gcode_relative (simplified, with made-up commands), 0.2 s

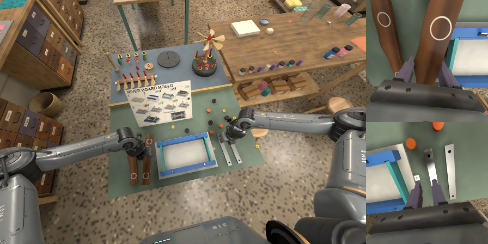R 356 -309 943, 0 0 -100, 0 -100 0, 26. L 370 182 936, 0 0 -100, -19 -98 0, 57. Base. Head -12 67. Camera 217 -12 1707, 38 -8 -92, -20 -98 0

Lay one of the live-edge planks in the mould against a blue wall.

T1 G91 G1 X1.3 Y-41.6 Z7.4
T2 G91 G1 X-4.0 Y-17.0 Z5.3 A0.0 B-0.3 C-8.1 S47.0
